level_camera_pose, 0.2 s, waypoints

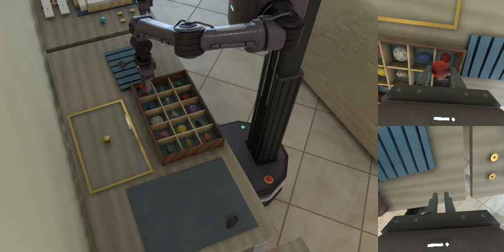R -205 1066 1465, 0 100 0, -28 0 96, 16. L -173 1107 1094, 0 100 0, -41 1 91, 47. Base. Camera 1198, 0 79 62, 100 0 0
R449766616500600500472500596016 L457777524500600500459501591047 B500500500

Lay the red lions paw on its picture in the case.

R449767616500600500472500596016 L454782527500600500464500593046
